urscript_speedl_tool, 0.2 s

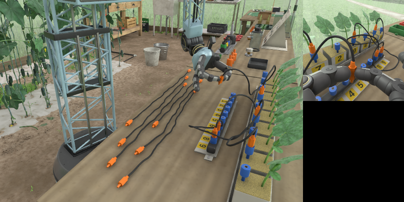R 268 346 868, 29 31 -91, -95 -4 -32, 5, tips 0 -17 158, 30 95 176, 0 12 160, -30 96 176. Base. Camera 495, 0 45 89, 100 -1 0

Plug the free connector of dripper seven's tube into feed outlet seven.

speedl(in_tool([0.070, 0.140, 0.228, 0.45, 0.50, -0.02]), a=5)
rq_move(255)
set_thumb([0.000, 0.000, 0.000])
set_index([0.000, 0.000, 0.000])
set_middle([0.000, 0.000, 0.000])
set_ring([0.000, 0.000, 0.000])
set_base([0.000, 0.000, 0.00])
